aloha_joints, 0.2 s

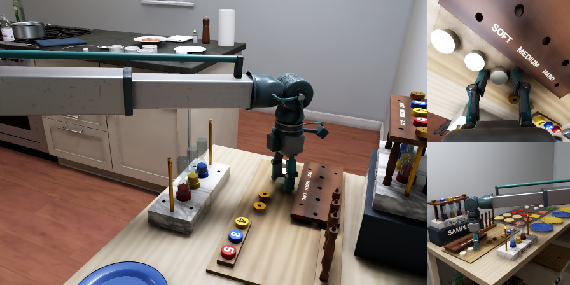R joints -36 87 226 226 0 -87 -9, 782 540 27, 0 0 -100, 71 -70 0, 46. Torso joints 692. Base. Camera 936 -220 488, -37 82 -43, 91 42 1
[-0.636, 1.518, 0.226, 0.226, -0.003, -1.520, -0.154, 0.48, 0.692, 0.000, 0.000, 0.000]

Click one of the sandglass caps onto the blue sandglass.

[-0.636, 1.517, 0.226, 0.226, -0.004, -1.519, -0.154, 0.21, 0.692, 0.000, 0.000, 0.000]
